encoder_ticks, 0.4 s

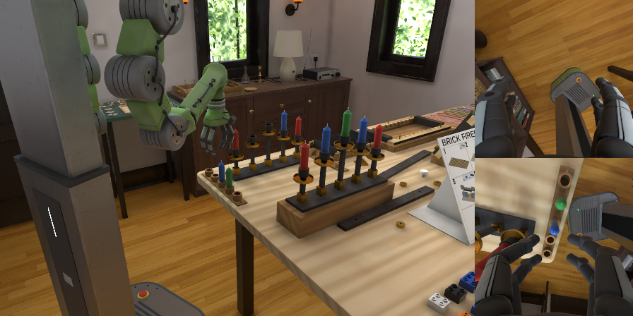R joints -11 -32 47 99 118 150 -42, 361 -143 151, 1 1 -100, -99 16 -1, 43, tips 19 -30 147, 18 30 146, -18 29 146, -18 -29 147. L joints 80 -12 3 121 59 -146 114, 128 464 99, 0 0 -100, 70 -71 0, 126, tips 18 74 147, 18 -74 147, -18 -74 147, -18 74 147. Torso joints 780. Base. Camera -508 -865 599, 74 54 -40, 59 -81 -2
1928,1686,2584,3173,3395,3758,1568,43,19,-30,147,18,30,146,-18,29,146,-18,-29,147,2956,1910,2084,3423,2718,382,3340,126,18,74,147,18,-74,147,-18,-74,147,-18,74,147,780,0,0,2048

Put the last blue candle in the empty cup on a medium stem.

1929,1699,2548,3182,3420,3727,1592,43,19,-30,147,18,29,146,-18,30,146,-18,-29,146,2956,1910,2084,3423,2717,383,3339,126,18,74,147,18,-74,147,-18,-74,147,-18,74,147,780,0,0,2048
